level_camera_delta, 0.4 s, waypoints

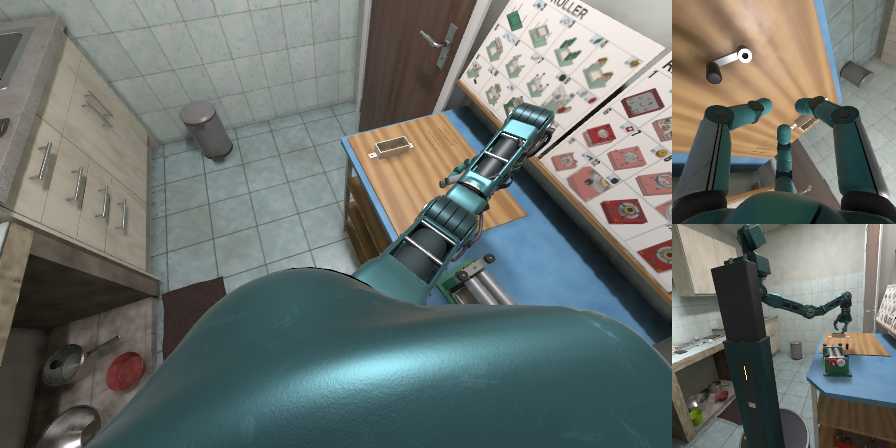R 327 563 431, -35 87 36, -58 -50 65, 32, tips 0 -25 153, 21 12 152, -21 12 152. Base. Camera 712, 0 88 47, 100 0 0

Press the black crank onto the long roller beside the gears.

R501540489467484461500t500500500i500500500m499500500 B500500500
